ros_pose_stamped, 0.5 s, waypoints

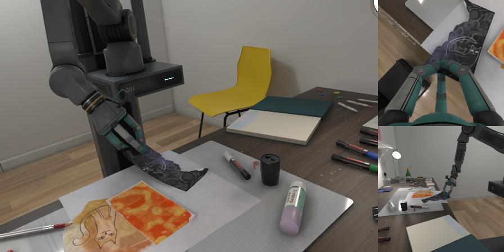R 486 -195 786, 45 41 -79, 29 -91 -31, 0, tips 0 -5 149, 7 4 149, -9 6 149. Camera 1123 -479 1117, -75 53 -38, 61 79 -10
pose: {position: {x: 0.4862, y: -0.1951, z: 0.7863}, orientation: {x: -0.941, y: -0.100, z: -0.261, w: 0.191}}
gripper: {position: 0.0000}
thumb: {thumb_x: 0.0000, thumb_y: -0.0053, thumb_z: 0.1488}
index: {index_x: 0.0067, index_y: 0.0039, index_z: 0.1488}
middle: {middle_x: -0.0086, middle_y: 0.0060, middle_z: 0.1494}

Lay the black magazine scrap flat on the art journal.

pose: {position: {x: 0.4885, y: -0.1925, z: 0.8115}, orientation: {x: -0.941, y: -0.100, z: -0.261, w: 0.191}}
thumb: {thumb_x: 0.0000, thumb_y: 0.0045, thumb_z: 0.1431}
index: {index_x: -0.0037, index_y: -0.0018, index_z: 0.1426}
middle: {middle_x: 0.0043, middle_y: -0.0026, middle_z: 0.1426}
